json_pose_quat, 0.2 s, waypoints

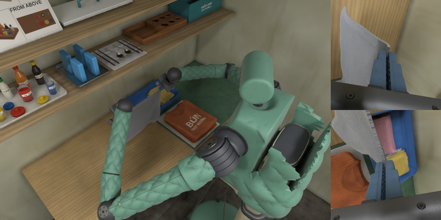R 713 -138 395, 56 -5 -83, 83 -7 56, 3. L 740 240 394, 56 -5 -83, 83 -6 56, 3. Base. Camera -108 810 1440, 45 -55 -71, -77 -64 0
{"right": {"position": [0.713, -0.138, 0.395], "rotation": [0.216, 0.703, 0.649, 0.197], "gripper": 0.003}, "left": {"position": [0.740, 0.240, 0.394], "rotation": [0.217, 0.702, 0.650, 0.195], "gripper": 0.003}, "base": [0.000, 0.000, 0.000]}

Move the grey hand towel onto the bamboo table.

{"right": {"position": [0.714, -0.138, 0.395], "rotation": [0.215, 0.702, 0.649, 0.197], "gripper": 0.000}, "left": {"position": [0.741, 0.241, 0.394], "rotation": [0.215, 0.702, 0.651, 0.195], "gripper": 0.000}, "base": [-0.001, 0.004, 0.038]}
